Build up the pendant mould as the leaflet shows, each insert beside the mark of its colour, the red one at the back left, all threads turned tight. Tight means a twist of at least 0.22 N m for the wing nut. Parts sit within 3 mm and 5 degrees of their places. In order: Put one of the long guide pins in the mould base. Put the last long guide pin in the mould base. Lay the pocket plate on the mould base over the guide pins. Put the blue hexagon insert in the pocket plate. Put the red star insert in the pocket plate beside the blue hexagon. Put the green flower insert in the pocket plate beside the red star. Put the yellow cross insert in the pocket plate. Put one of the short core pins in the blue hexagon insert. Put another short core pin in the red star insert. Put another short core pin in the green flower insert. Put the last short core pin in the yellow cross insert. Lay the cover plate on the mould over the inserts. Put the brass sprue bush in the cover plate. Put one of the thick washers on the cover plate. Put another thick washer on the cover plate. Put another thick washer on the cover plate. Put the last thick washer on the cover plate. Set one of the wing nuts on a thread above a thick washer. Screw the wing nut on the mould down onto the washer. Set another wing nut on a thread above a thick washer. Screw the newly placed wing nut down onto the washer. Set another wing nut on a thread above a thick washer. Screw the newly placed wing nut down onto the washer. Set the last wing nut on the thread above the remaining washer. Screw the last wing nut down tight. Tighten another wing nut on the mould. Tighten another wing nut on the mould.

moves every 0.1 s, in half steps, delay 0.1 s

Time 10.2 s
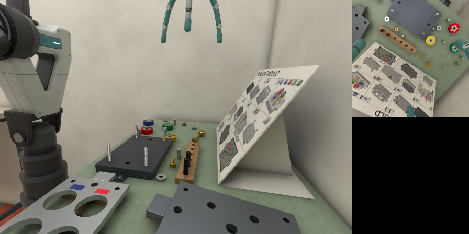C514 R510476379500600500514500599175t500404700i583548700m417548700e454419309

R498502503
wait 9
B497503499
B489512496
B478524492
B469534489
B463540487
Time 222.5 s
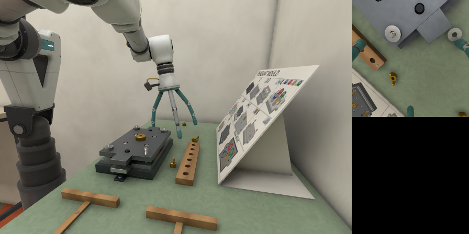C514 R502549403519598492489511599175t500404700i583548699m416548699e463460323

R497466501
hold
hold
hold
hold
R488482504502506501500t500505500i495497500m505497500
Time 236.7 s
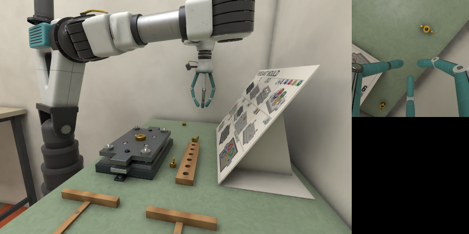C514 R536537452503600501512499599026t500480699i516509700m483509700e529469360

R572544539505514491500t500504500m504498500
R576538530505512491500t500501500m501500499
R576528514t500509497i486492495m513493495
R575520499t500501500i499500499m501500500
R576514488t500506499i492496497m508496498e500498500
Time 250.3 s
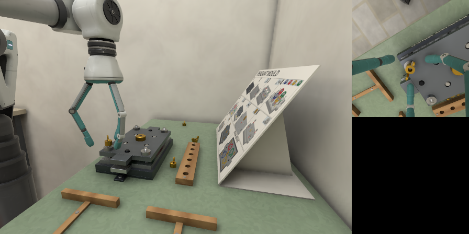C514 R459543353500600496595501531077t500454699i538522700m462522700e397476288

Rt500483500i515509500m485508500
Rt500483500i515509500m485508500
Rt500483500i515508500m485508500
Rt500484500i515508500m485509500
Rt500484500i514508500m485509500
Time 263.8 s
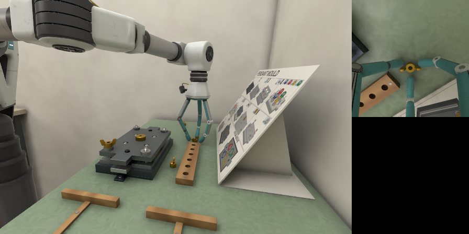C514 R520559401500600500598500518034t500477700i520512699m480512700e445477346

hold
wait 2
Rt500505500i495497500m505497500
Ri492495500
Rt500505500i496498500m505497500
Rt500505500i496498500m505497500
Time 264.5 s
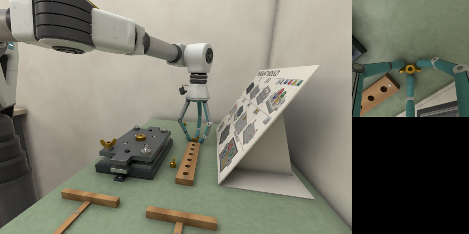C514 R520559400500600500598500518023t500482700i514508699m484509700e445478346

Rt500505498i495497498m506497498
Rt500511496i486492495m513492495
Rt500516494i479488491m521488491
Rt500516494i479488491m522487490
R496486502i481489492
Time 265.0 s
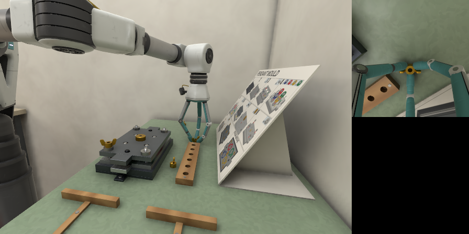C514 R520559400500600500598500518012t500487698i510506698m489507699e445478346

R497460501
R493424500500496500500m520487491
R488390497500488500500t500515495e497452493
R470380491500466500500
R446392481498434499500
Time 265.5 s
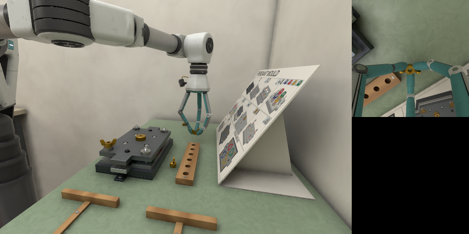C514 R519546400500600500598500522011t500488698i510506698m489507699e444471344

R423424472498406499500
R411458465500388500500e465490420
R408484462499382502500e460498419
R409496465499382502500e458504423
R417502470499394502500e462510435
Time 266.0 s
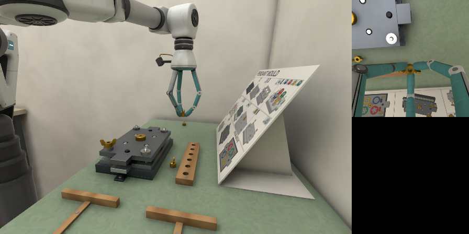C514 R503534393501600500559499581011t500488698i510506698m489507699e436467327

R435506476499414502500e471510452
R456508485499442502500i481488492m520486491e481510470
R476506493e489502484
R489502498499488502500e498504496
hold
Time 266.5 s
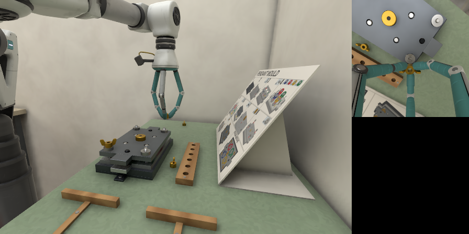C514 R493535389501600500513500599011t500487698i509506698m489507699e432469320

hold
hold
R493514500
R489528498
R489538498
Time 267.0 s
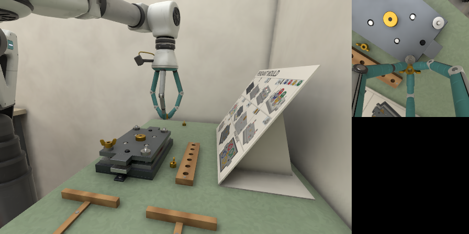C514 R492536389500600500512500599011t500487698i509506698m489507699e432470319

R493538500
R495532501
R497524501501508498500
R499514502501542498500e498504496
R499508502501582498500e500498500
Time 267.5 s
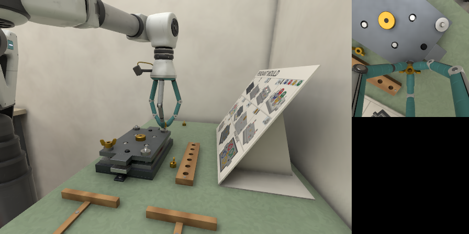C514 R492542389500600500515500599011t500487698i509506698m489507699e432472319

R497504501500612500500i482487491m520485490e500498500
R497500501500624500500
R497502501500628500500
R497502501500622500500e500500500
R497500501500586500500
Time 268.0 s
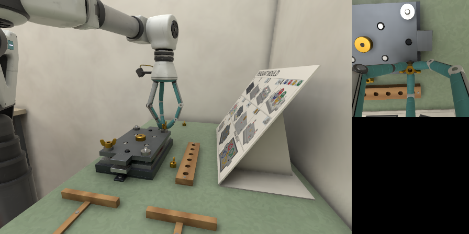C514 R492543389501600500582500557011t500487698i510505698m489507698e432472319

R497500501500546500500
hold
Ri481489491m518484491
hold
hold
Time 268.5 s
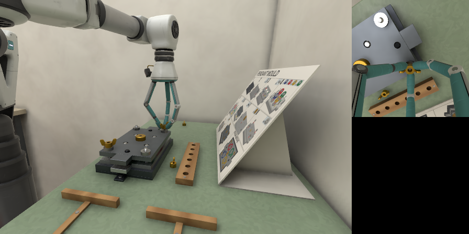C514 R492543389501600500595500531011t500487698i510505698m489507698e432471319

Rt500508498i490494496m509492496
Rt500499500i500499500m501500500
Ri501500500m499501500
Rt500498500i501501500
Rt500498500i501501500m499500500
Rt500497500i502501500m498501500
Rt500491500i510506500m491504500
Rt500485501i514508500m487507500
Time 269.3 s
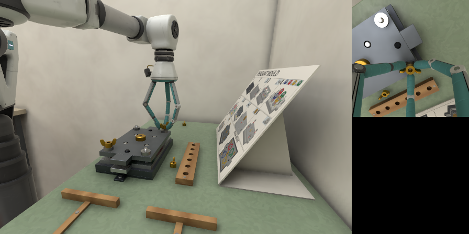C514 R492543389500600500595500531024t500481698i516508699m484510699e432471319

Rt500482501i516510500m484508500
Rt500482501i515509501m485509501
Rt500483500i515509500m485509500
Rt500483500i515509500m485509500
R496500502t500483500i515509500m485508500
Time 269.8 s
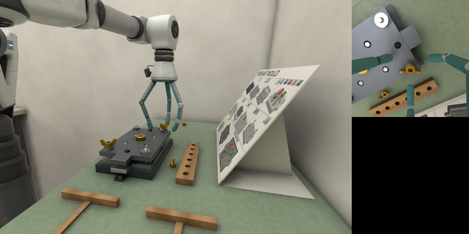C514 R492543389501600500595500531083t500451699i541524699m459524699e432471319

Rt500484500i515509500m485508500
Rt500484500i515508500m485508500
Rt500484500i515508500m485509500
Rt500484500i514508500m485509500
Rt500484500i514509500m486508500
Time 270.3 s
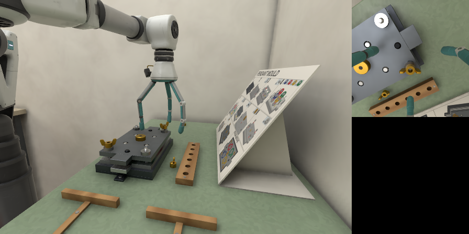C514 R492543389501600500595500531140t500423700i566538700m434538700e432471319

Rt500484500i514509500m486508500
Rt500487500i513507500m487507500
hold
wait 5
R497498501
hold
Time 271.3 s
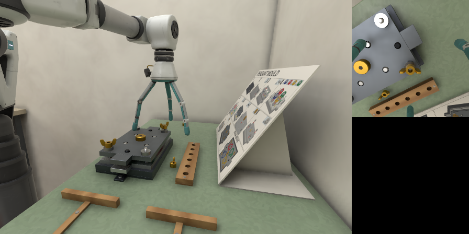C514 R492543389501600500595500531175t500404700i584548700m416548700e432471319

R497488501
R498470503500498500500
R501454510503492499500
R505446522504482498500
R510452537506470494500
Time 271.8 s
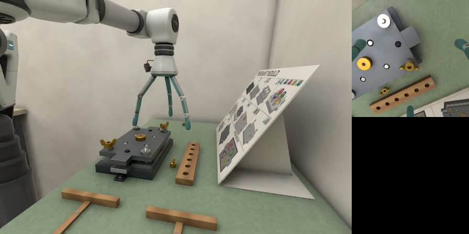C514 R492536390501600501594499535175t500404700i584548700m416548700e432469320

R516466550507460493500
R518482558508452491500
R520492564508448491500e519498530
R521498565509448489500e515498526
R521500565507448488500
